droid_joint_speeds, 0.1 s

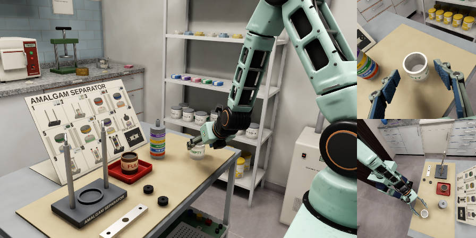R joints 21 31 3 138 20 -40 -7, 512 -218 76, 64 -42 -64, -55 -83 0, 80. Torso joints 388. Base. Camera 25 579 502, 57 -75 -33, -79 -61 4

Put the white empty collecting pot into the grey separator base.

[0.02, 0.22, -0.01, -0.22, -0.05, 0.00, 0.01, 0.42, 0.000, 0.000, 0.000, 0.00]
